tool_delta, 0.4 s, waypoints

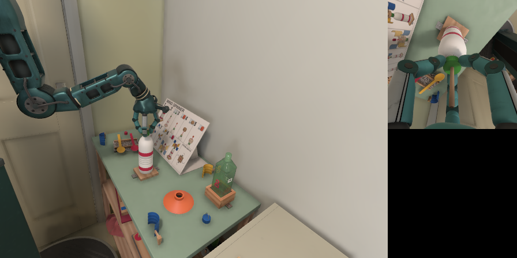R -163 369 703, 0 100 0, -78 0 -62, 23, tips 0 -20 152, 17 10 152, -17 10 152. Base. Camera 587, 5 43 90, 99 -11 0

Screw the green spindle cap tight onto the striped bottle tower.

R500501499500500501487t500501499i498499499m501499499 B500500500
